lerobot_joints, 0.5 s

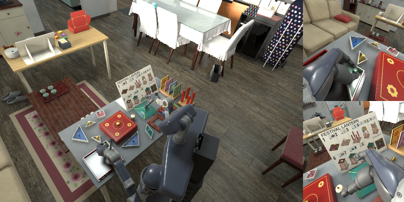R joints 62 18 -12 130 28 -92 51, 419 -405 206, 69 33 -64, 43 -90 -1, 96, tips 15 -12 123, 21 106 124, 4 106 125, -13 107 122, -28 104 102. L joints 28 19 -51 102 9 -57 71, 551 25 74, 29 -69 -66, -91 -41 2, 2, tips 16 -34 124, 17 -57 126, 7 -45 63, -10 -43 56, -22 -42 51. Torso joints 534. Base. Camera -6 542 1315, 25 -64 -73, -91 -42 5
{"right_j1.pos": 61.5, "right_j2.pos": 18.5, "right_j3.pos": -12.4, "right_j4.pos": 130.5, "right_j5.pos": 28.0, "right_j6.pos": -91.7, "right_j7.pos": 51.0, "right_grip.pos": 100, "right_thumb_x.pos": 15.0, "right_thumb_y.pos": -12.1, "right_thumb_z.pos": 123.1, "right_index_x.pos": 21.1, "right_index_y.pos": 105.7, "right_index_z.pos": 124.2, "right_middle_x.pos": 4.0, "right_middle_y.pos": 106.3, "right_middle_z.pos": 125.3, "right_ring_x.pos": -12.5, "right_ring_y.pos": 106.7, "right_ring_z.pos": 121.6, "right_little_x.pos": -28.2, "right_little_y.pos": 104.4, "right_little_z.pos": 102.2, "left_j1.pos": 27.7, "left_j2.pos": 19.0, "left_j3.pos": -51.4, "left_j4.pos": 102.2, "left_j5.pos": 8.8, "left_j6.pos": -56.7, "left_j7.pos": 71.0, "left_grip.pos": 2, "left_thumb_x.pos": 16.1, "left_thumb_y.pos": -33.9, "left_thumb_z.pos": 124.4, "left_index_x.pos": 16.6, "left_index_y.pos": -57.0, "left_index_z.pos": 125.7, "left_middle_x.pos": 6.5, "left_middle_y.pos": -45.4, "left_middle_z.pos": 63.1, "left_ring_x.pos": -10.2, "left_ring_y.pos": -43.1, "left_ring_z.pos": 56.0, "left_little_x.pos": -21.9, "left_little_y.pos": -41.7, "left_little_z.pos": 51.2, "t1.pos": 534.0, "forward.pos": 0.0, "left.pos": 0.0, "turn_left.pos": 0.0}

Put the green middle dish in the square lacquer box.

{"right_j1.pos": 61.5, "right_j2.pos": 18.5, "right_j3.pos": -12.4, "right_j4.pos": 130.5, "right_j5.pos": 28.0, "right_j6.pos": -91.7, "right_j7.pos": 51.0, "right_grip.pos": 100, "right_thumb_x.pos": 14.9, "right_thumb_y.pos": -12.0, "right_thumb_z.pos": 123.1, "right_index_x.pos": 21.1, "right_index_y.pos": 105.6, "right_index_z.pos": 124.3, "right_middle_x.pos": 3.9, "right_middle_y.pos": 106.3, "right_middle_z.pos": 125.3, "right_ring_x.pos": -12.6, "right_ring_y.pos": 106.7, "right_ring_z.pos": 121.6, "right_little_x.pos": -28.2, "right_little_y.pos": 104.3, "right_little_z.pos": 102.2, "left_j1.pos": 27.8, "left_j2.pos": 17.8, "left_j3.pos": -51.6, "left_j4.pos": 100.7, "left_j5.pos": 8.4, "left_j6.pos": -54.6, "left_j7.pos": 70.2, "left_grip.pos": 0, "left_thumb_x.pos": 17.2, "left_thumb_y.pos": -45.0, "left_thumb_z.pos": 121.3, "left_index_x.pos": 18.2, "left_index_y.pos": -45.2, "left_index_z.pos": 121.6, "left_middle_x.pos": 6.5, "left_middle_y.pos": -45.4, "left_middle_z.pos": 63.0, "left_ring_x.pos": -10.6, "left_ring_y.pos": -42.6, "left_ring_z.pos": 55.6, "left_little_x.pos": -21.5, "left_little_y.pos": -41.7, "left_little_z.pos": 51.2, "t1.pos": 534.0, "forward.pos": -0.1, "left.pos": -0.1, "turn_left.pos": 0.0}
